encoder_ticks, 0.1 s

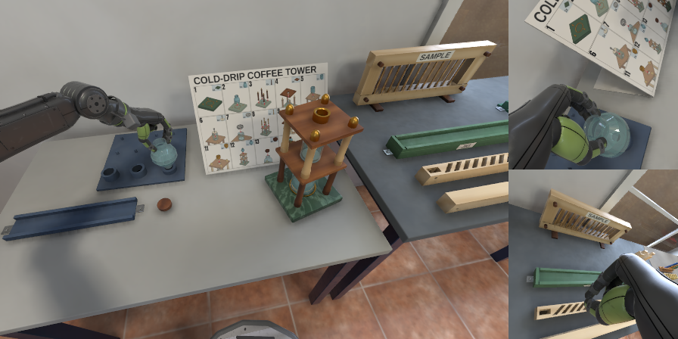R joints 89 64 -49 82 -118 98 -154, 522 -481 1094, -1 0 -100, 94 -35 -1, 0, tips 14 41 123, 18 52 126, 7 44 68, -10 41 61, -22 40 55. L joints 85 55 -92 81 91 -46 -5, 594 287 845, 0 0 -100, -86 50 -1, 30, tips 15 -26 124, 24 -71 125, 6 -71 125, -10 -40 61, -21 -40 55. Torso joints 337. Base. Camera 101 1 1303, 66 1 -75, 2 -100 0
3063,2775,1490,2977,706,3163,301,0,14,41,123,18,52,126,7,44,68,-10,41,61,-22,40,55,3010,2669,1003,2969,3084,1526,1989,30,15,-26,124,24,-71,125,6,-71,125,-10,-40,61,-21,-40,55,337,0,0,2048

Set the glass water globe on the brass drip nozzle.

3059,2777,1490,2980,707,3160,302,0,15,44,122,18,48,124,7,44,69,-10,42,61,-21,40,55,3050,2669,1000,2984,3089,1494,2009,15,17,-45,118,23,-60,123,6,-60,122,-10,-40,59,-21,-40,53,339,0,0,2048
